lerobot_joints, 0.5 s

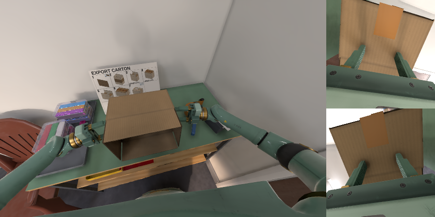R joints 31 43 -47 88 161 -62 7, 448 -106 190, 11 99 -4, -4 -3 -100, 70. L joints 6 53 -26 99 165 -57 1, 412 197 190, 32 -95 -1, 6 1 100, 70. Torso joints 378. Base. Head -7 50. Camera 129 -9 631, 64 -8 -77, -12 -99 0
{"right_j1.pos": 30.8, "right_j2.pos": 43.2, "right_j3.pos": -47.2, "right_j4.pos": 88.1, "right_j5.pos": 160.6, "right_j6.pos": -61.8, "right_j7.pos": 7.4, "right_grip.pos": 64, "left_j1.pos": 6.4, "left_j2.pos": 52.7, "left_j3.pos": -26.1, "left_j4.pos": 98.6, "left_j5.pos": 164.7, "left_j6.pos": -57.5, "left_j7.pos": 1.4, "left_grip.pos": 64, "t1.pos": 378.2, "forward.pos": 0.0, "left.pos": 0.0, "turn_left.pos": 0.0, "pan.pos": -6.9, "tilt.pos": 50.0}

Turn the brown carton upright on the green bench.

{"right_j1.pos": 32.1, "right_j2.pos": 50.4, "right_j3.pos": -53.7, "right_j4.pos": 100.0, "right_j5.pos": 151.8, "right_j6.pos": -39.8, "right_j7.pos": 23.4, "right_grip.pos": 64, "left_j1.pos": 3.1, "left_j2.pos": 60.5, "left_j3.pos": -29.4, "left_j4.pos": 110.0, "left_j5.pos": 159.2, "left_j6.pos": -34.3, "left_j7.pos": 12.3, "left_grip.pos": 64, "t1.pos": 378.2, "forward.pos": 0.1, "left.pos": -0.2, "turn_left.pos": 0.0, "pan.pos": -6.8, "tilt.pos": 50.0}
